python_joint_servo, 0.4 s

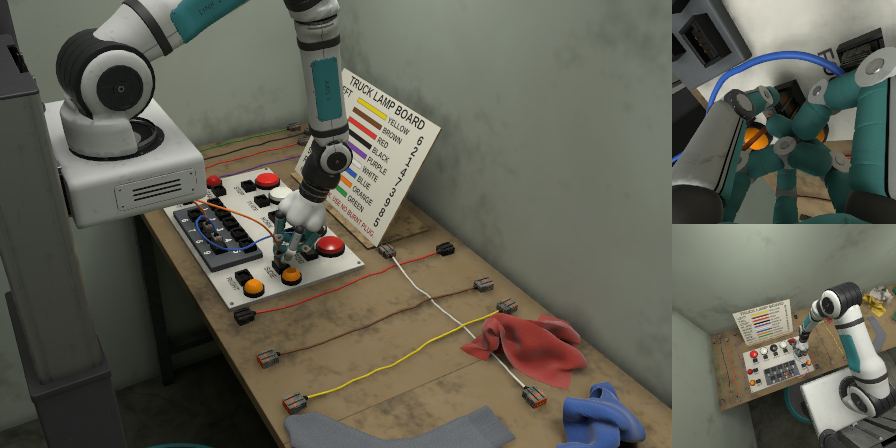R joints -6 58 115 20 31 70, 373 75 52, -38 13 -92, 8 -98 -18, 15, tips 0 -21 151, 24 -10 107, -5 -6 132, -8 17 144, 20 7 93. Torso joints 877. Base. Camera -125 -1027 894, 41 73 -54, 87 -49 1
arm.servo_j([-0.103, 1.010, 2.003, 0.343, 0.533, 1.226])
arm.gripper.move(0.015)
arm.move_thumb(0.000, -0.021, 0.151)
arm.move_index(0.024, -0.010, 0.107)
arm.move_middle(-0.005, -0.006, 0.132)
arm.move_ring(-0.008, 0.017, 0.144)
arm.move_little(0.020, 0.007, 0.093)
torso.move(0.877)
base.move(0.000, 0.000, 0.000)

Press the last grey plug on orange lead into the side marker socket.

arm.servo_j([-0.116, 1.036, 1.987, 0.323, 0.522, 1.265])
arm.gripper.move(0.000)
arm.move_thumb(0.000, -0.001, 0.141)
arm.move_index(0.026, -0.008, 0.109)
arm.move_middle(-0.005, -0.005, 0.133)
arm.move_ring(-0.002, -0.002, 0.133)
arm.move_little(0.019, 0.007, 0.094)
torso.move(0.876)
